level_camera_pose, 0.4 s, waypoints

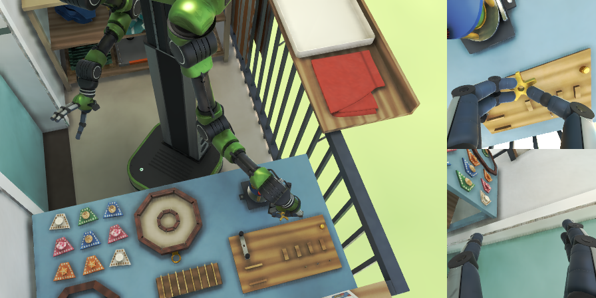R -557 1448 814, -44 15 -88, -30 -95 -1, 126, tips 0 -75 146, 12 74 147, -12 74 147. L 280 1571 510, 1 100 -1, 98 -1 -19, 14, tips 0 16 129, 12 -15 131, -12 -15 131. Base. Camera 1674, 3 89 45, 100 -3 0
R361862453456515412470405499126t500500500i500500500m500500500 L570893378501600499598499481014t500500500i500500500m500500500 B500500500

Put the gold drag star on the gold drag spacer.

R361862454456515411470405499126 L550876400501600500595500530000t500493496i500505498m500505498
